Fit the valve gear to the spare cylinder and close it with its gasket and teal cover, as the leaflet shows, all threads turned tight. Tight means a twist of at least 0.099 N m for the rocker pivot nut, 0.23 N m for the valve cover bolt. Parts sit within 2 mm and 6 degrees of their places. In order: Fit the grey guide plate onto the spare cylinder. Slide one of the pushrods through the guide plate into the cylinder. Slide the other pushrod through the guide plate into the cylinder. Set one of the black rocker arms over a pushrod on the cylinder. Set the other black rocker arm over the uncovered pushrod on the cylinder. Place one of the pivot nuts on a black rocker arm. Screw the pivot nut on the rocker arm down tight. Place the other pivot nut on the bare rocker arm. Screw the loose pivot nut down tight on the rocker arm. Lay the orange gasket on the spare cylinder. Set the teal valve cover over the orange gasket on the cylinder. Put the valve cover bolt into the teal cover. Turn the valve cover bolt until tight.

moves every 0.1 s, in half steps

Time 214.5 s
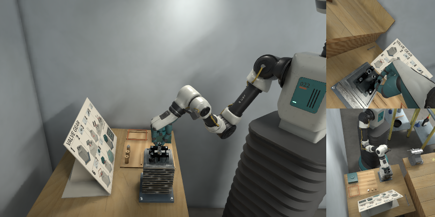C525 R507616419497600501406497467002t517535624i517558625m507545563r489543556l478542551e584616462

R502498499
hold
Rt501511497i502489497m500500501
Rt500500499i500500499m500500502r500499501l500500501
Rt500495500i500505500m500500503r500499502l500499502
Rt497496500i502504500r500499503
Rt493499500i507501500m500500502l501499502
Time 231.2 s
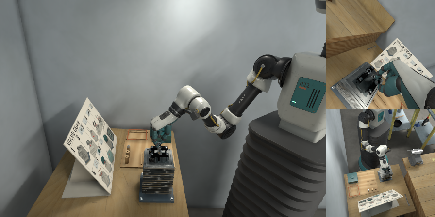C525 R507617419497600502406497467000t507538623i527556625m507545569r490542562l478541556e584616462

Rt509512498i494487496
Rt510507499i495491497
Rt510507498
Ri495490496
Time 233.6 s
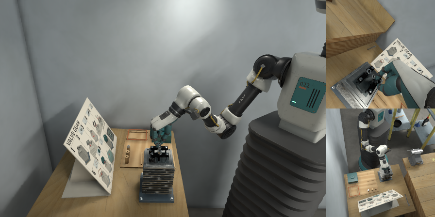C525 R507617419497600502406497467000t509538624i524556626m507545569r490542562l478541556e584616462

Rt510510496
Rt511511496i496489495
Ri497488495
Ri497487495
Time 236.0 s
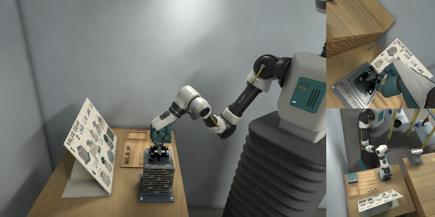C525 R507617419497600502406497467002t516535624i517558625m507545569r490542562l478541556e585616462

Rt504500500i498500500
Rt503498500i499502500
Rt503496499i499504499
Rt500497499i500503499
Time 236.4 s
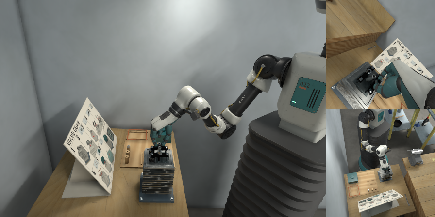C525 R507617419497600502406497467006t520532624i516561625m507545570r490542562l478541556e585616462

Rt494498500i505502500
Rt489501500i510499500
Rt487505500i511496500
Rt492506500i507494500
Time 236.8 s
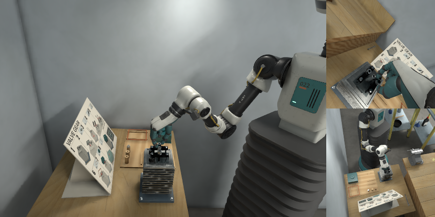C525 R507617419497600502406497467004t507533624i527560625m507545569r490542562l478541556e585616462

Rt500508499i501492499
Rt507511498i496488497
Rt509512498i494487496
Rt510507499i495490497
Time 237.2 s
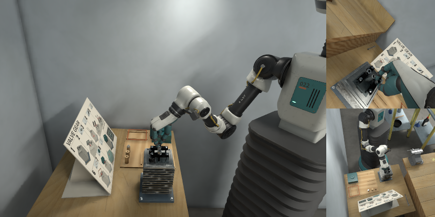C525 R507617419497600502406497467000t508539624i526555625m507545569r490542562l478541556e585616462

hold
Rt510508498i495490496
Rt510509497i495490495
Rt510510496i495489495
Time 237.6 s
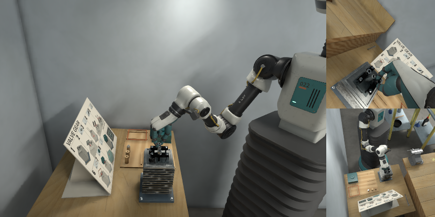C525 R507617419497600502406497467000t511536624i522557626m507545569r490542562l478541556e584616462

Ri496488495
Rt509512495
Ri498487495
Rt507514495
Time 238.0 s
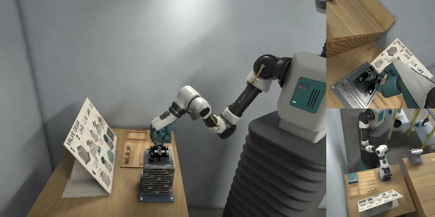C525 R507617419497600502406497467002t516534624i517558625m507545569r490542562l478541556e585616462

Rt504499500i498501500
Rt503496500i499504500
Ri500504500
Rt497497499i503503499
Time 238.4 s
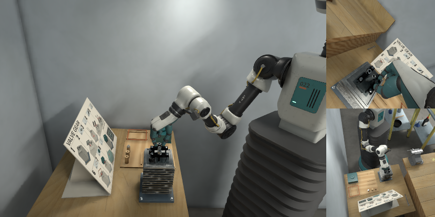C525 R507617419497600502406497467007t519531624i516562625m507545570r490542562l478541556e585616462

Rt491500500i508500500
Rt487504500i511497500
Rt489505500i510495500
Rt497507499i504493499
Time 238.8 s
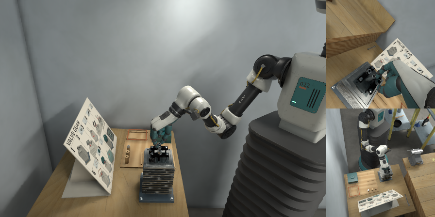C525 R507617419497600502406497467002t506534624i528559625m507545569r490542562l478541556e585616462

Rt504510499i497490498
Rt509512498i494487496
Rt510508499
hold
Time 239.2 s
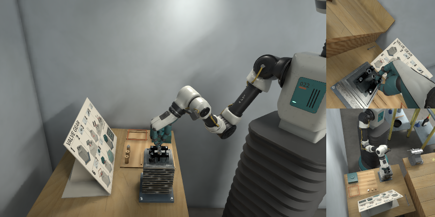C525 R507617419497600502406497467000t509539624i526555625m507545569r490542562l478541556e585616462

Rt510507498i495491496
Rt510508497i494490496
Rt510509496
Rt510510496i496489495
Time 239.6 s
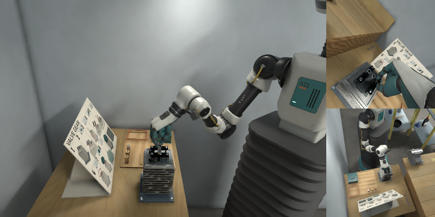C525 R507617419497600502406497467000t511536624i522557626m507545569r490542562l478541556e584616462

Rt510512496i497488495
Ri497487495
Rt508513495
Rt505500500i498500500
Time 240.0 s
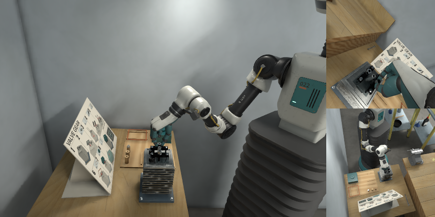C525 R507617419497600502406497467002t517535624i516559626m507545569r490542562l478541556e585616462

R501498497t503497500i499502500
Rt502496500i499504500
Rt499497499i501503499
Rt493499499i506502499
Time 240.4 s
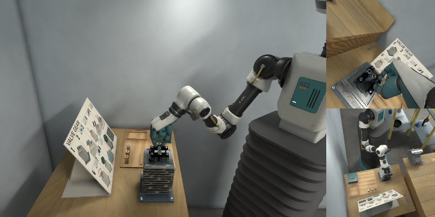C525 R507617419497600502406497467007t519531624i516562625m507545570r490542562l478541556e585616462

Rt488502500i511498500
Rt487505500i511496500
Rt493506500i506494500
Rt501509499i499491498
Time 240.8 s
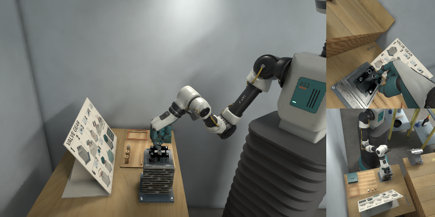C525 R507617419497600502406497467001t506536624i528558625m507545569r490542562l478541556e585616462

Rt508512498i495488497
Rt509512498i494487496
Rt510507499i495491497
Rt510507498
